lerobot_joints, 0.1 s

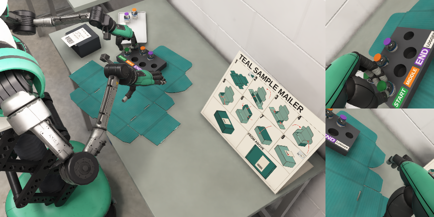R joints 18 47 -27 128 31 -78 35, 437 -178 938, 0 0 -100, 98 18 0, 96, tips 15 -36 106, 21 130 107, 4 130 108, -12 131 104, -30 123 86. L joints 29 30 -37 105 22 -73 29, 514 117 882, 1 1 -100, -98 21 0, 13, tips 15 -30 124, 24 -59 125, 7 -59 124, -10 -42 56, -22 -42 51. Torso joints 317. Base. Camera 81 -966 1947, 30 53 -79, 87 -50 -1
{"right_j1.pos": 17.7, "right_j2.pos": 47.4, "right_j3.pos": -26.7, "right_j4.pos": 127.6, "right_j5.pos": 31.2, "right_j6.pos": -78.4, "right_j7.pos": 34.9, "right_grip.pos": 100, "right_thumb_x.pos": 15.4, "right_thumb_y.pos": -36.1, "right_thumb_z.pos": 106.1, "right_index_x.pos": 21.4, "right_index_y.pos": 130.1, "right_index_z.pos": 107.1, "right_middle_x.pos": 4.3, "right_middle_y.pos": 130.4, "right_middle_z.pos": 108.1, "right_ring_x.pos": -12.5, "right_ring_y.pos": 131.0, "right_ring_z.pos": 104.1, "right_little_x.pos": -29.9, "right_little_y.pos": 123.0, "right_little_z.pos": 85.9, "left_j1.pos": 28.5, "left_j2.pos": 29.8, "left_j3.pos": -37.2, "left_j4.pos": 104.8, "left_j5.pos": 21.5, "left_j6.pos": -72.8, "left_j7.pos": 29.0, "left_grip.pos": 14, "left_thumb_x.pos": 15.1, "left_thumb_y.pos": -30.3, "left_thumb_z.pos": 124.0, "left_index_x.pos": 24.0, "left_index_y.pos": -58.8, "left_index_z.pos": 125.5, "left_middle_x.pos": 6.6, "left_middle_y.pos": -58.7, "left_middle_z.pos": 124.3, "left_ring_x.pos": -9.8, "left_ring_y.pos": -42.5, "left_ring_z.pos": 56.0, "left_little_x.pos": -22.0, "left_little_y.pos": -42.0, "left_little_z.pos": 51.1, "t1.pos": 316.7, "forward.pos": 0.0, "left.pos": 0.0, "turn_left.pos": 0.0}

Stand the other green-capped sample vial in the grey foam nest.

{"right_j1.pos": 17.8, "right_j2.pos": 47.4, "right_j3.pos": -26.7, "right_j4.pos": 127.5, "right_j5.pos": 31.2, "right_j6.pos": -78.4, "right_j7.pos": 34.9, "right_grip.pos": 100, "right_thumb_x.pos": 15.5, "right_thumb_y.pos": -36.2, "right_thumb_z.pos": 105.6, "right_index_x.pos": 21.3, "right_index_y.pos": 130.1, "right_index_z.pos": 107.1, "right_middle_x.pos": 4.4, "right_middle_y.pos": 130.5, "right_middle_z.pos": 108.0, "right_ring_x.pos": -12.4, "right_ring_y.pos": 130.3, "right_ring_z.pos": 104.6, "right_little_x.pos": -30.5, "right_little_y.pos": 124.8, "right_little_z.pos": 83.4, "left_j1.pos": 28.5, "left_j2.pos": 29.7, "left_j3.pos": -37.3, "left_j4.pos": 104.7, "left_j5.pos": 21.6, "left_j6.pos": -72.8, "left_j7.pos": 29.0, "left_grip.pos": 0, "left_thumb_x.pos": 17.1, "left_thumb_y.pos": -38.5, "left_thumb_z.pos": 122.0, "left_index_x.pos": 23.0, "left_index_y.pos": -53.9, "left_index_z.pos": 123.5, "left_middle_x.pos": 6.7, "left_middle_y.pos": -55.9, "left_middle_z.pos": 123.2, "left_ring_x.pos": -9.9, "left_ring_y.pos": -42.6, "left_ring_z.pos": 55.8, "left_little_x.pos": -21.4, "left_little_y.pos": -41.1, "left_little_z.pos": 51.7, "t1.pos": 316.6, "forward.pos": 0.0, "left.pos": 0.0, "turn_left.pos": 0.0}
